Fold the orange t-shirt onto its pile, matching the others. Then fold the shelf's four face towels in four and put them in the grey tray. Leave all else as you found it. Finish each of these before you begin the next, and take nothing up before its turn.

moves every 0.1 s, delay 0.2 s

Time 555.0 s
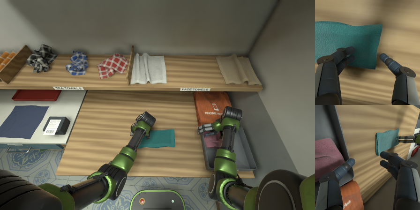C555 R571707344437578500422437501059t500461646i512537646m488537646e563653263 L472730347508600500400508500060t500539646i512462646m488462647e455651269 E500554

L500508499
L499508499
L499507499
L499506499
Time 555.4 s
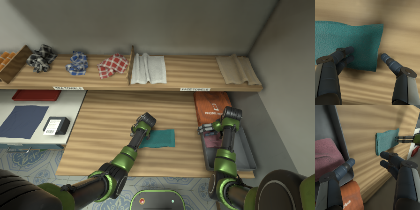C555 R571707344437578500422437501059t500461646i512537646m488537646e563653263 L473732347507600500400507500063t500541646i512461646m488461647e456651270 E500554

L499504499
L499503499
hold
L500501499
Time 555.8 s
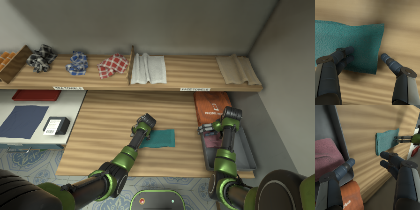C555 R571707344437578500422437501059t500461646i512537646m488537646e563653263 L473734347507600500400507500063t500541646i512461646m488461647e456651270 E500554

hold
hold
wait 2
L499500499
L499501499m500499500
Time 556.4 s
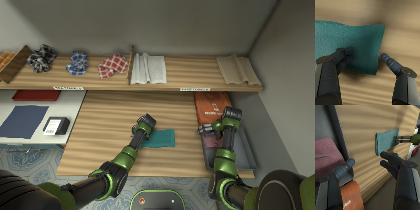C555 R571707344437578500422437501059t500461646i512537646m488537646e563653263 L473735347507600500400507500063t500541646i512461646m488461647e456651271 E500554

L499502499
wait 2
L500501499i500499501
hold
L500502499
hold
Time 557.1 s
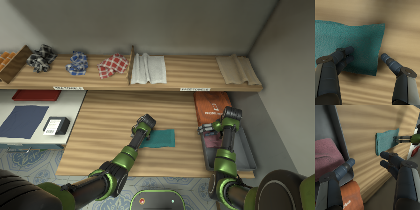C555 R571707344437578500422437501059t500461646i512537646m488537646e563653263 L473735347507600500400507500063t500541646i512461647m488461646e456651271 E500554

Li500499500
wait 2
L500502499500500499500t500495500i500505500m500505500
L502502499
L503502499501500498500i500505500m500505500
L504502499t500495500i500505500m500505500
L504502499500500498500t500495500i500505500m500505500
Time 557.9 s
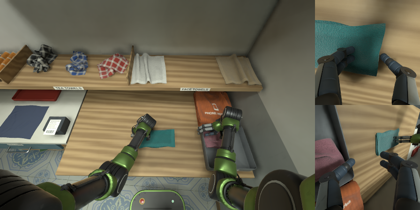C555 R571707344437578500422437501059t500461646i512537646m488537646e563653263 L473735347508600500400508500058t500538646i512464647m488464646e456651271 E500554

L504502499500500497500i500505500m500505500
L504501499t500495500i500505500m500505500
L504502499500500497500t500495500i500505500m500505500
L504502498t500495500i500505500m500505500
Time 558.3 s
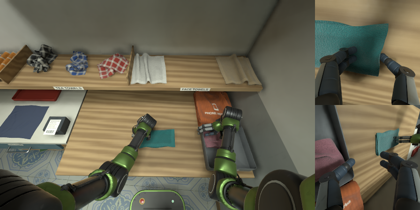C555 R571707344437578500422437501059t500461646i512537646m488537646e563653263 L474735347510600500400510500050t500536645i512469647m488468647e456651271 E500554

L505502498500500497500t500495500i500505500m500505500
L505502498500500497500t500495500i500505500m500505500
L504502499500500496500t500495500i500505500m500505500
L504502499500500496500t500495500i500505500m500505500
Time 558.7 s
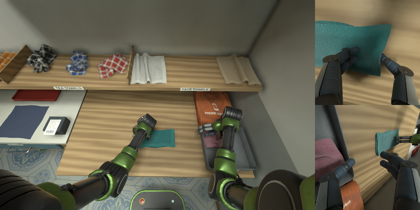C555 R571707344437578500422437501059t500461646i512537646m488537646e563653263 L476735347512599500401512500041t500532645i512474647m488474646e456651271 E500554

L504502499500500495500t500495500i500505500m500505500
L504502498500500495500t500495500i500505500m500505500
L504502498500500494500t500495500i500505500m500505500
L504502498500500494500t500495500i500505500m500505500
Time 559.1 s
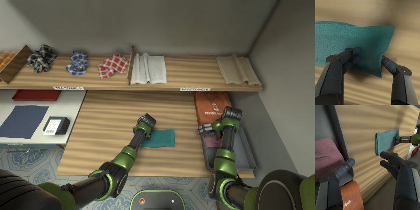C555 R571707344437578500422437501059t500461646i512537646m488537646e563653263 L477735347515599500401515500032t500528645i512479647m488478646e456651271 E500554

L504502498500500493500t500496500i500505500m500505500
L503502498500500493500t500496500i500505500m500505500
L503501498500500494500t500496500i500505500m500505500
Li500505500m500505500
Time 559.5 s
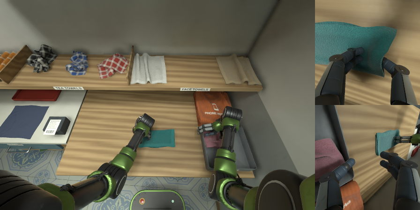C555 R571707344437578500422437501059t500461646i512537646m488537646e563653263 L478735347522598501402522500021t500523645i512485647m488484647e455651269 E500554

L501502499t500496501i500506500m500505500
Li500506500m500505500
Lt500496501i500506500m500506500
Lt500495500i500507499m500506500
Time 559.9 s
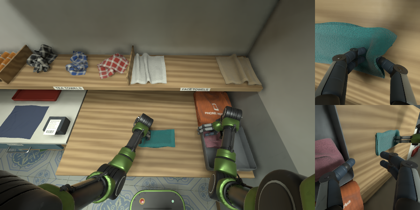C555 R571707344437578500422437501059t500461646i512537646m488537646e563653263 L479735347524597501403524500013t500519645i512489648m488489647e454651269 E500554

Lt500494500i500508499m500507500
Lt500499500i500508499m500507499
Li500508499m500508499
Lt500485494i500513494m500513494
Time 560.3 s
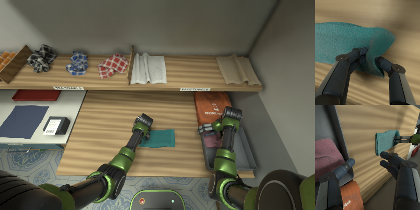C555 R571707344437578500422437501059t500461646i512537646m488537646e563653263 L479735347525597501403525500008t500517646i512493648m488493648e454651269 E500554

Lt500472486i500522487m500522488
Lt500463478i500529481m500528482
hold
hold
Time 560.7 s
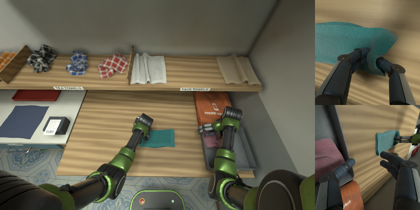C555 R571707344437578500422437501059t500461646i512537646m488537646e562653263 L479735348525597501403525500001t500515645i512497647m488496647e454651269 E500554

Li500526484
L499501498
L498499497
L497497497499501501500
L496494497499501502500
L496491498499501504500t500467480
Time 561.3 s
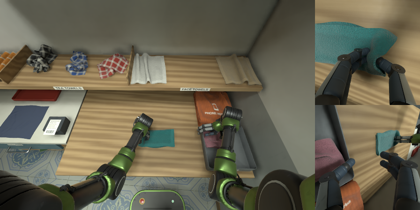C555 R571707344437578500422437501059t500461646i512537646m488537646e562653263 L479735347525597501403525500001t500514644i512497647m488496647e454652269 E500554

L498487498500500505500
L500485499501500505500
L502486499502500505500
L504488499502500505500
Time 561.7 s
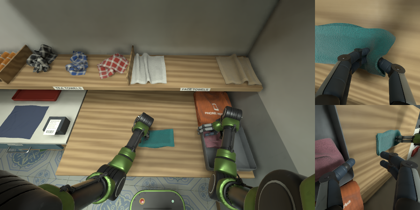C555 R571709345437578500422437500059t500461646i512537646m488537646e562655264 L477733348520598500402520501000t500514644i512497646m488497647e454654269 E500554

L504491499501500504500
L503493499
hold
L501498499500500501500
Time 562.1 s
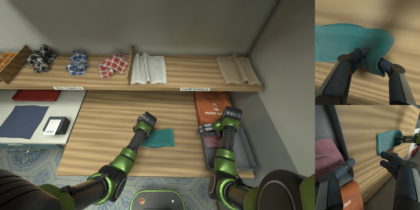C555 R571707344437578500422437501059t500461646i512537646m488537646e563653263 L479728347516599501401516501000t500514644i512497646m488497647e455652268 E500554

L500499499
hold
hold
L500497500
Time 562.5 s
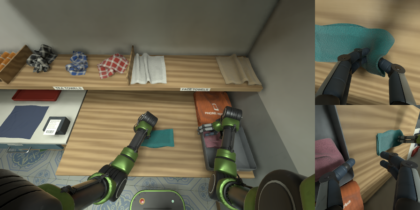C555 R571707344437578500422437501059t500461646i512537646m488537646e563653263 L479728347515599501401515501000t500514644i512497646m488497647e455652268 E500554

L502495500501500501500
L504492500501500502500
L507490499501500503500
L509487499501500503500
L512486499502499504500
